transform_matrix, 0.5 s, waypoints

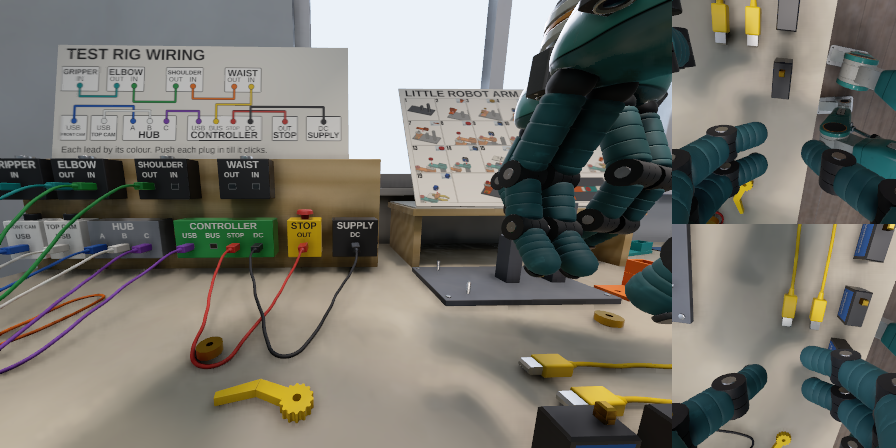R 384 -190 139, -4 10 -99, -97 -22 2, 21, tips 0 -20 145, 12 19 147, -12 19 146. L 291 -130 138, 3 11 -99, -100 -6 -4, 22, tips 0 20 146, 12 -19 146, -12 -18 147. Base. Head 0 9. Camera 188 -1 173, 99 0 -16, 0 -100 0
right matrix: 0.221 -0.974 -0.042 0.384 -0.969 -0.225 0.100 -0.190 -0.107 0.019 -0.994 0.139; gripper: 0.021; thumb: 0.000 -0.020 0.145; index: 0.012 0.019 0.147; middle: -0.012 0.019 0.146
left matrix: 0.068 -0.997 0.034 0.291 -0.992 -0.064 0.106 -0.130 -0.104 -0.041 -0.994 0.138; gripper: 0.022; thumb: 0.000 0.020 0.146; index: 0.012 -0.019 0.146; middle: -0.012 -0.018 0.147
base: 0.000 0.000 0.000
head: 0.000 0.161

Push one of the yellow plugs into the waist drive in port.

right matrix: 0.221 -0.974 -0.044 0.384 -0.970 -0.225 0.097 -0.189 -0.105 0.021 -0.994 0.139; gripper: 0.022; middle: -0.012 0.020 0.147
left matrix: 0.068 -0.997 0.033 0.292 -0.993 -0.064 0.104 -0.128 -0.101 -0.040 -0.994 0.138; gripper: 0.021; index: 0.012 -0.019 0.147
base: -0.006 -0.010 -0.028
